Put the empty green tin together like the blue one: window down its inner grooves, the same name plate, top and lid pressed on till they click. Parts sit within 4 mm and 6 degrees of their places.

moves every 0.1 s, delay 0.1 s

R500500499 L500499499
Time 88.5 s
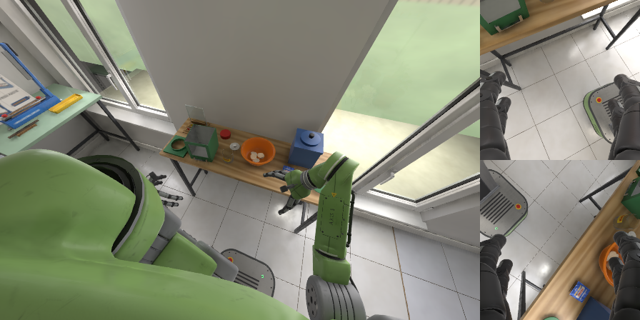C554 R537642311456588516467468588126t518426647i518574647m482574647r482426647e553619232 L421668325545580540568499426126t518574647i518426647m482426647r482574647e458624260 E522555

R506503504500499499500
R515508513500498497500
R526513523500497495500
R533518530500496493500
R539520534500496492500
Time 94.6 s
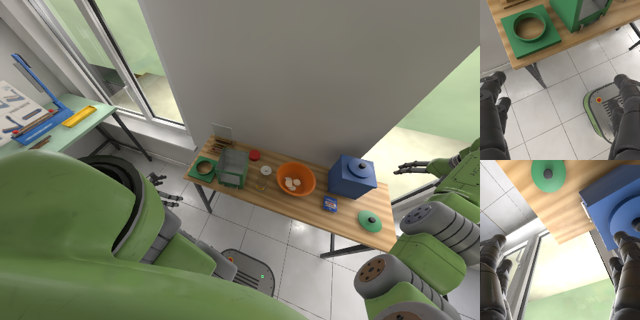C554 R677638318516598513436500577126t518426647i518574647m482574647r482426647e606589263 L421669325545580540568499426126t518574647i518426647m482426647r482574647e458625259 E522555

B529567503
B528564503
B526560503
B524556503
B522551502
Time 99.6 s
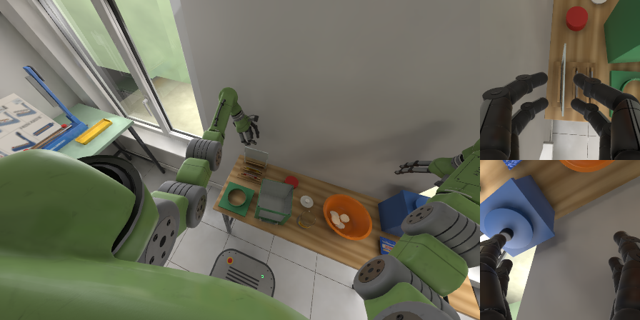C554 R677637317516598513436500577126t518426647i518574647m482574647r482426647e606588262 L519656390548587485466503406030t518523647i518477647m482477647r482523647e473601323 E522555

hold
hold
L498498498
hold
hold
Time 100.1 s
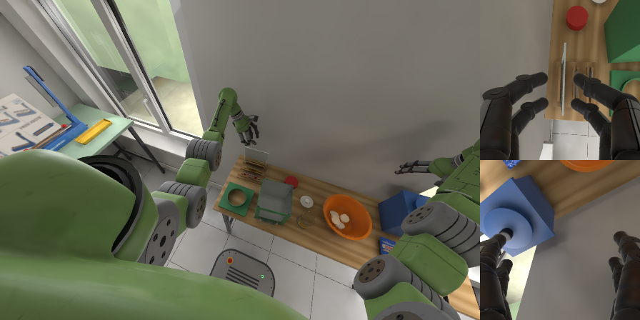C554 R676637317516598513436500577126t518426647i518574647m482574647r482426647e606588262 L519656390548587485466503406030t518523646i518477647m482477647r482523647e473601323 E522555

L506511495500501500500
L512522492500503500500
L515528490500503500500
L514525492500502500500
L512524493
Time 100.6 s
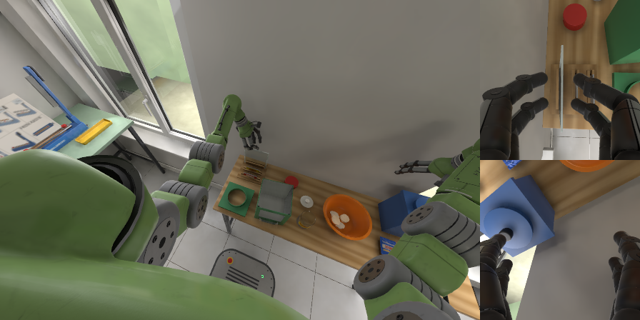C554 R676637317516598513436500577126t518426647i518574647m482574647r482426647e606588262 L523664387547587483463503407030t518523646i518477647m482477647r482523647e475603323 E522555

L508520495
L503512496
L501503498
hold
hold
hold
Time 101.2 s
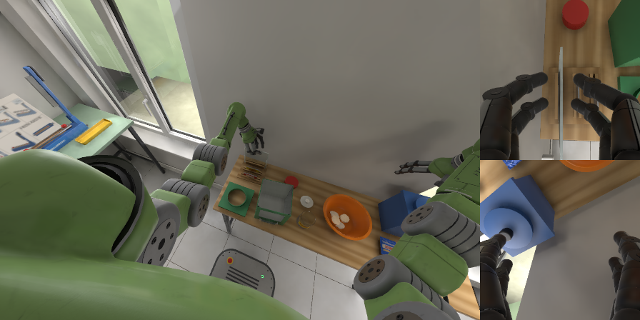C554 R676637317516598513436500577126t518426647i518574647m482574647r482426647e606588262 L527672386547587483462503407030t518523646i518477647m482477647r482523647e477606322 E522555

hold
L498499498
hold
L499498498
hold
L499499498
hold
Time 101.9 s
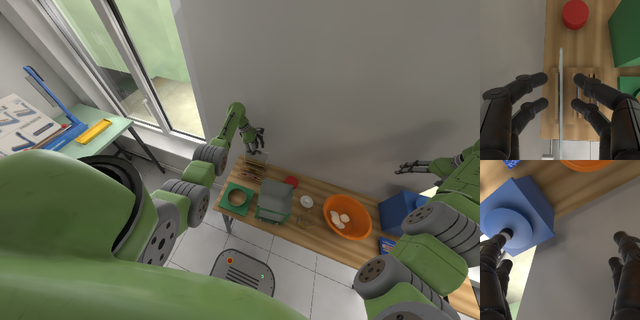C554 R676637317516598513436500577126t518426647i518574647m482574647r482426647e606588262 L527671386547587483462503407030t518523646i518477647m482477647r482523647e477606322 E522555

Lt500495500i500505500m500505500r500495500
hold
Lt500495500i500505500m500505500r500495500
Lt500495500i500505500m500505500r500495500
Lt500495500i500505500m500505500r500495500
Lt500495500i500505500m500505500r500495500
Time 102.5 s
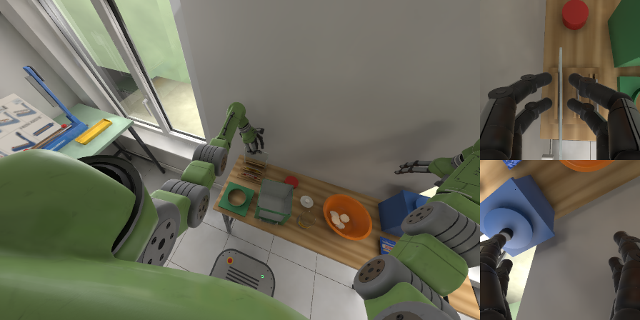C554 R676637317516598513436500577126t518426647i518574647m482574647r482426647e606588262 L527671386547587483462503407017t518516647i518483647m482483647r482517647e477606322 E522555

Lt500495500i500505500m500505500r500495500
Lt500495500i500505500m500505500r500495500
Lt500495500i500505500m500505500r500495500
Lt500495500i500505500m500505500r500495500
Lt500495500i500506500m500506500r500494500
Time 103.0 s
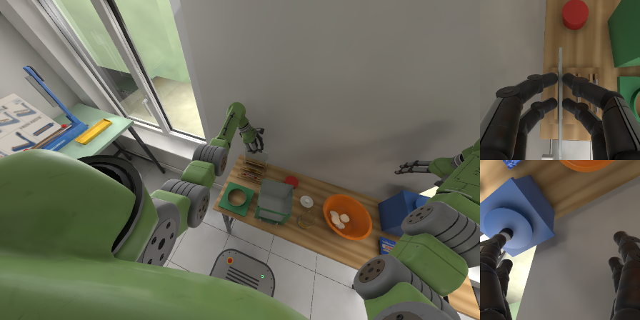C554 R676637317516598513436500577126t518426647i518574647m482574647r482426647e606588262 L527671386547587483462503407002t518509647i518490647m482490647r482510647e477606322 E522555

Lt500499500i500502499m500502499r500498499
L499495499t500496498i500507496m500508496r500492496
L499488498t500491494i500515491m500516491r500484491
L499479498t500485491i500522487m500523486r500477486
L498472498t500492496i500513494m500515493r500485493
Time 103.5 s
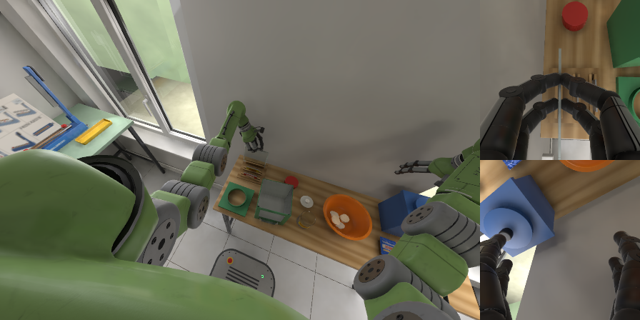C554 R676637317516598513436500577126t518426647i518574647m482574647r482426647e605588262 L527669386547587483462503407000t518505646i518494645m482493646r482507646e477606322 E522555

L498470498t500500499i500502499m500504498r500496498
L498472498t500501500i500501500m500503499r500497499
L499480498
L499490499
hold
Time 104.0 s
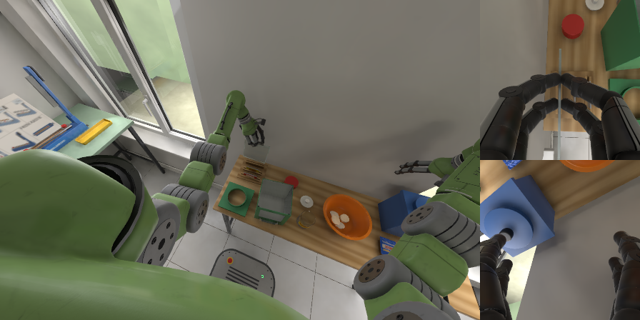C554 R676637317516598513436500577126t518426647i518574647m482574647r482426647e606588262 L527656385547587484462503407000t518507646i518494646m482492646r482508646e476602321 E522555

Li500502499
hold
hold
Lt500498499
hold
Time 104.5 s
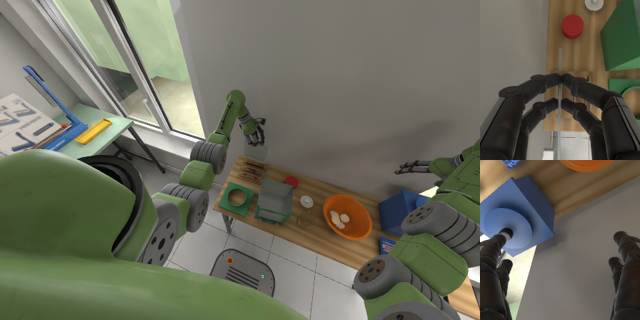C554 R676637317516598513436500577126t518426647i518574647m482574647r482426647e605588262 L527656385547587483462503407000t518507646i518494645m482492646r482508646e476601321 E522555

Li500503499
L499499498
L501492492500500499500t500498500
L503481483
L506470473500499498500
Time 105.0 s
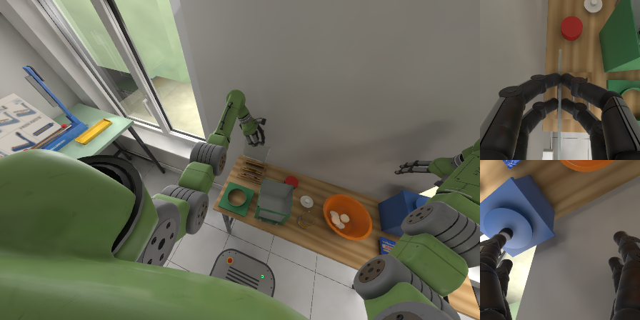C554 R676637317516598513436500577126t518426647i518574647m482574647r482426647e605588262 L527655383548586483462503407000t518507646i518494646m482492646r482508646e476602320 E522555

L508462466499498498500
L508464466498498498500
L506470472498499498500t500498499
L503482483
hold
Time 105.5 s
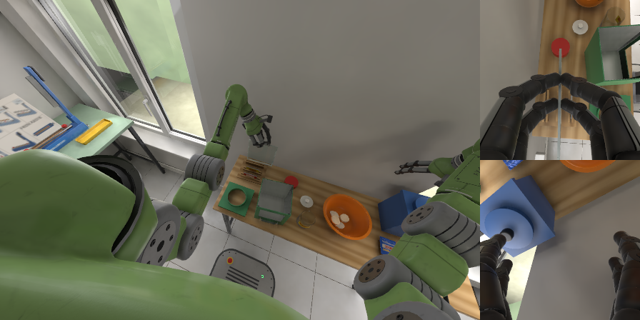C554 R676637317516598513436500577126t518426647i518574647m482574647r482426647e606588263 L531639370551585484465504406000t518507646i518494646m482492646r482508646e475601308 E522555

L499498499
L499499500
hold
hold
B497500500
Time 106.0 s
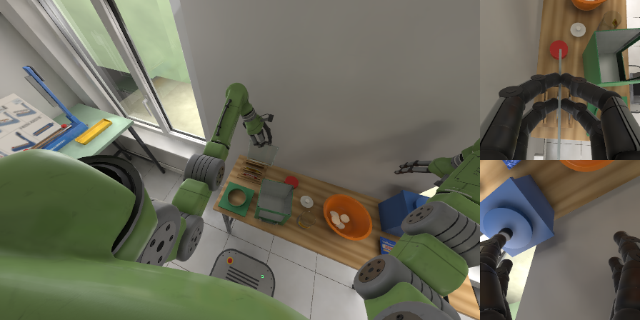C554 R676637317516598513436500577126t518426647i518574647m482574647r482426647e606588262 L531638369551585483465502406000t518507646i518494646m482492646r482508646e475600307 E522555

B486500500
B472501499
B461502499
L495494492501500499500 B462502499
B473501500
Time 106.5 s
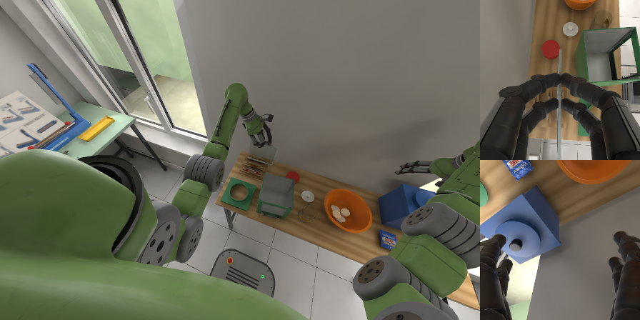C555 R676638316516598513436500577126t518426647i518574647m482574647r482426647e605588261 L531638367551585483465502406000t518507646i518494646m482492646r482508646e475600306 E522555

hold
L503506509
hold
hold
hold
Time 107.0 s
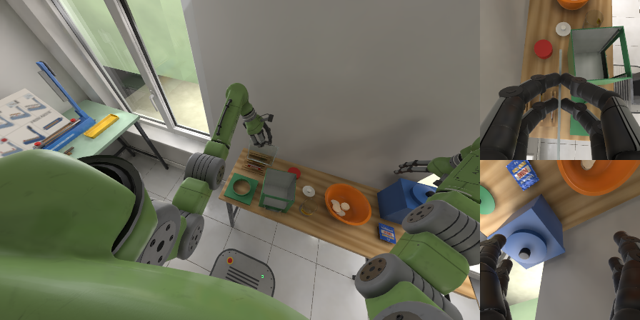C555 R676638318516598513436500577126t518426647i518574647m482574647r482426647e605587262 L531639369551584483465502406000t518507646i518494646m482492646r482508646e475600307 E522555

hold
hold
hold
hold
hold
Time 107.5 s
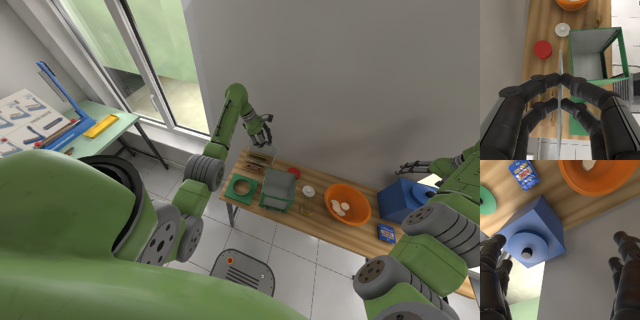C554 R677636318516598514436500577126t518426647i518574647m482574647r482426647e606588264 L532637369551584484465503406000t518507646i518494646m482492646r482508646e476601309 E522555

L501502503
R499499499
hold
hold
L502492495
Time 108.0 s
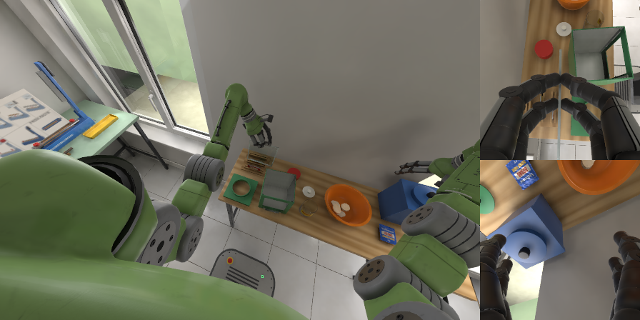C554 R676637317516598513436500577126t518426647i518574647m482574647r482426647e605588261 L531638368551584483465503406000t518507646i518494646m482492646r482508646e475600306 E522555

L512485494500499499500
L523475491499499498500
L531468488499499498500
L532464480499498497500
L530466470498498497500
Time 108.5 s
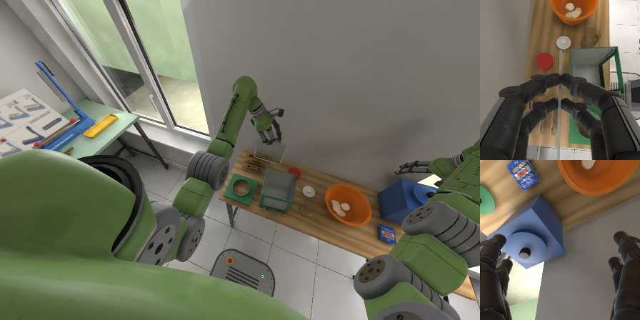C554 R676637317516598513436500577126t518426647i518574647m482574647r482426647e606588262 L542627364553583483467503406000t518507646i518494646m482492646r482508646e478596306 E522555

L520474459498498496500
L509485451498498496500
L499496446498498497500
L493503445498498497500
L490506445498499497500
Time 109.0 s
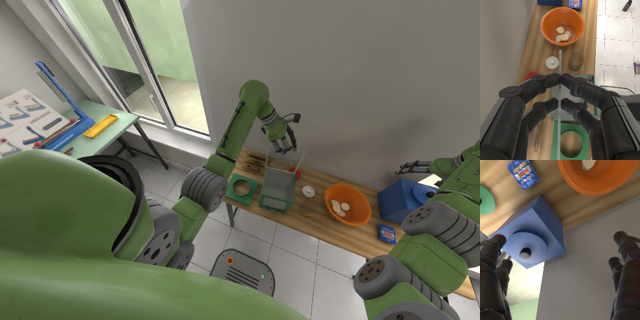C554 R676637317516598513436500577126t518426647i518574647m482574647r482426647e605588262 L549619342559580484471502404000t518507646i518494646m482492646r482508646e477597292 E522555

L490508446498499497500
L491507453
R499499500 L493506462498500499500
L494503475498500499500
L496502488
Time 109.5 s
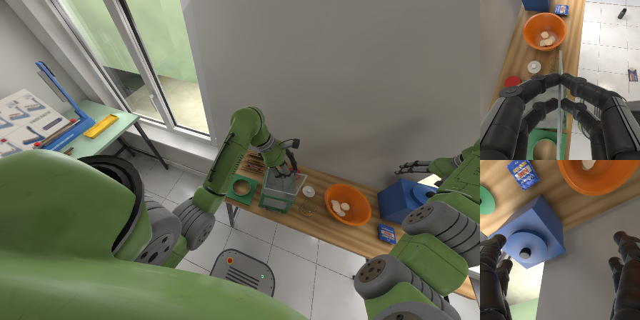C554 R677637317516598513436500577126t518426647i518574647m482574647r482426647e606588263 L545621320562577485474502404000t518507646i518494646m482492646r482508646e469608273 E522555

hold
hold
hold
hold
hold
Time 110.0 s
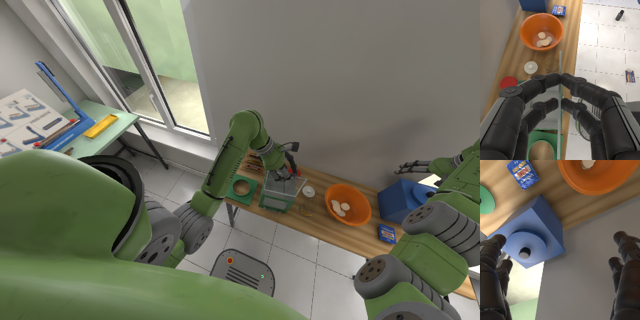C554 R677637317516598513436500577126t518426647i518574647m482574647r482426647e606588262 L545622318562577484474501404000t518507646i518494646m482492646r482508646e467609271 E522555

L498500498
hold
hold
hold
hold
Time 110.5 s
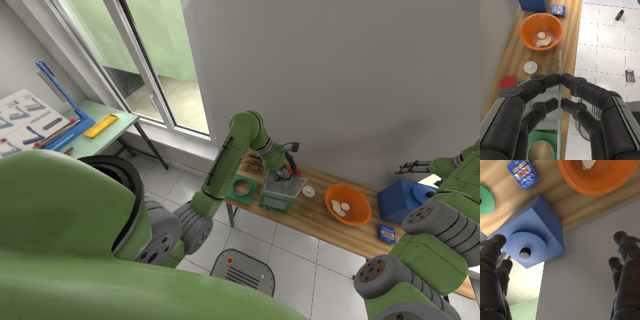C554 R677637317516598513436500577126t518426647i518574647m482574647r482426647e606588263 L545622318562577484473501404000t518507646i518494646m482492646r482508646e467609271 E522555

hold
hold
hold
hold
hold
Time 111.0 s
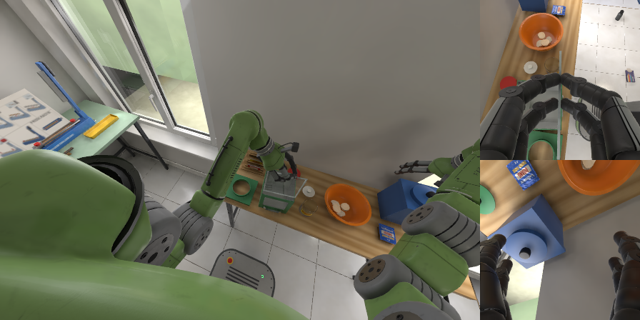C554 R677637317516598513436500577126t518426647i518574647m482574647r482426647e606588262 L545622318562577484473501404000t518507646i518494646m482492646r482508646e467609271 E522555

hold
hold
hold
hold
hold
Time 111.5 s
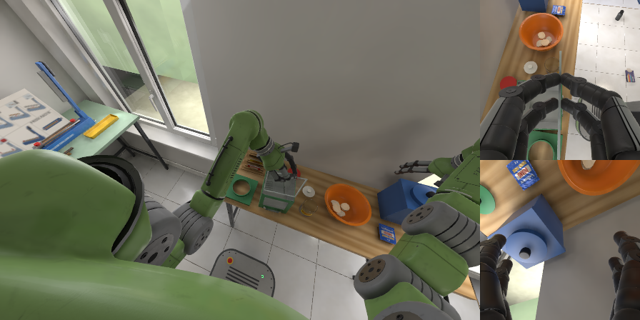C554 R677637317516598513436500577126t518426647i518574647m482574647r482426647e606588262 L545622318562577484473501404000t518507646i518494646m482492646r482508646e467609271 E522555

hold
hold
hold
hold
hold
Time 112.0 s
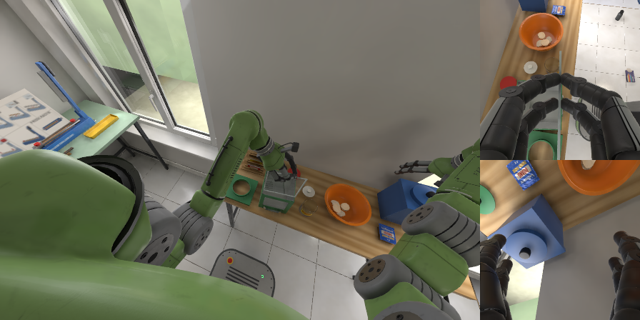C554 R677637317516598513436500577126t518426647i518574647m482574647r482426647e606588262 L545622318562577484473501404000t518507646i518494646m482492646r482508646e467609271 E522555

L500506500
L502512500
L504516500501500500500
L504515500
L502513500
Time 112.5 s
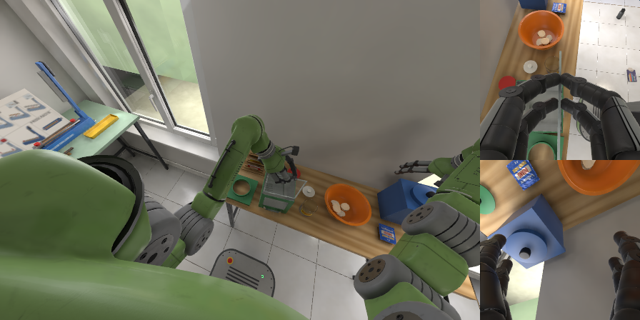C554 R677637317516598513436500577126t518426647i518574647m482574647r482426647e606588262 L547627318562577484473502404000t518507646i518494646m482492646r482508646e467611270 E522555

L499510498
L495505494
L492502491
L489500493
L489500497
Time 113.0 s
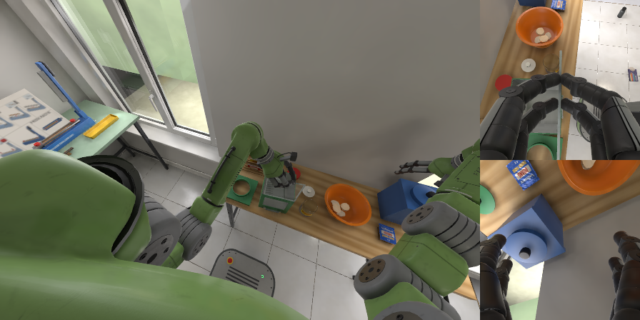C554 R677637317516598513436500577126t518426647i518574647m482574647r482426647e606588262 L545631316562577484473502404000t518507646i518494646m482492646r482508646e466613268 E522555

L492504500
L497508501
L500510500
L501510499500500501500
L501510499
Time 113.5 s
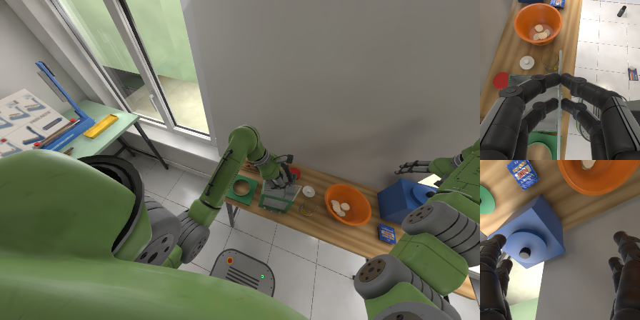C554 R677637317516598513436500577126t518426647i518574647m482574647r482426647e606588262 L544634316562577484473502404000t518507646i518494646m482492646r482508646e464615266 E522555

L501510499
hold
hold
hold
hold
L500508500501500503500
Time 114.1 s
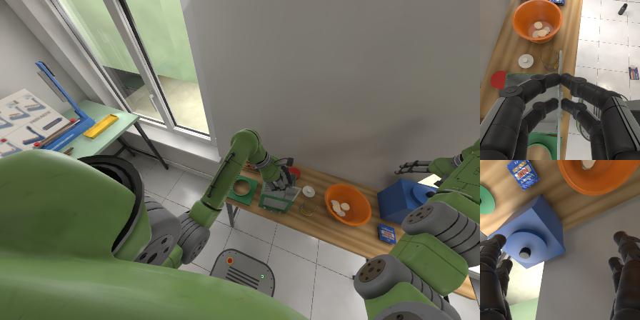C554 R677637317516598513436500577126t518426647i518574647m482574647r482426647e606588263 L544638316561577484473502404000t518507646i518494646m482492646r482508646e465616266 E522555

Re501498501 L503517501502500506500e505507504
L504521501503500507500
L504522501503499506500
L502529500502499504500
L499537499
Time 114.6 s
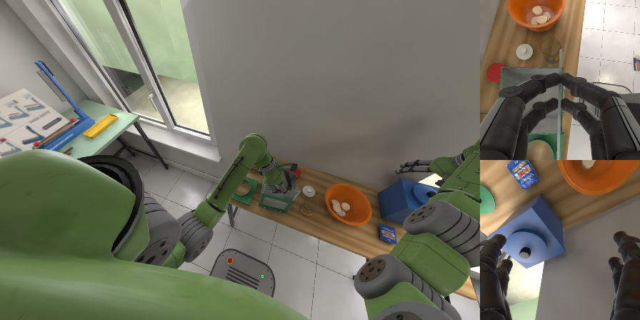C554 R677636317516598513436500577126t518426647i518574647m482574647r482426647e606587262 L546646317554583488474503404000t518507646i518494646m482492646r482508646e466618267 E522555

L497541499
L497540499
L498532499
L499521500
L499509500
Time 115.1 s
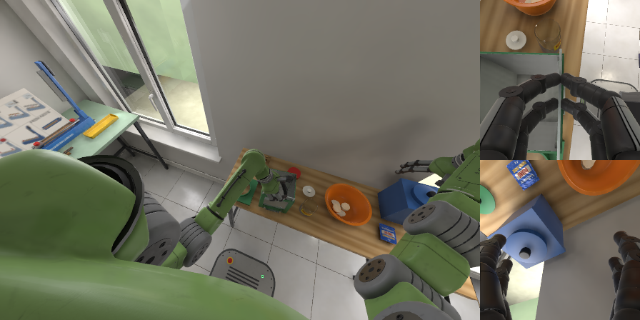C554 R677636317516598513436500577126t518426647i518574647m482574647r482426647e606587262 L546665317553584488474502404000t518507646i518494646m482492646r482508646e465624265 E522555

hold
L498500499
hold
Lt500499500i500502500m500504499r500496499
Lt500514505i500487505m500488504r500512504
L499501499t500540507i500456507m500457506r500543506
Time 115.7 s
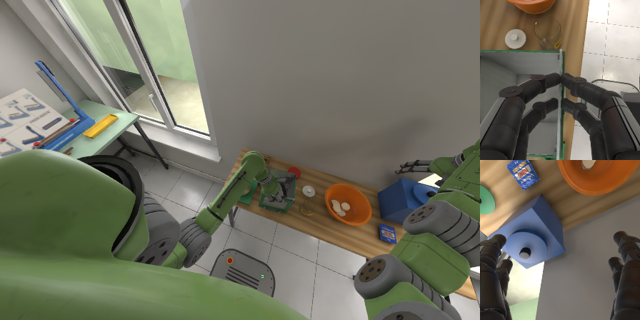C554 R677637317516598513436500577126t518426647i518574647m482574647r482426647e606587263 L546667317553584488474503403000t518507646i518493646m482492647r482508646e464625265 E522555

L499501499t500560501i500436501m500438500r500563501
Lt500550496i500445496m500446496r500555496
Lt500531493
Lm500487496
Lt500506498
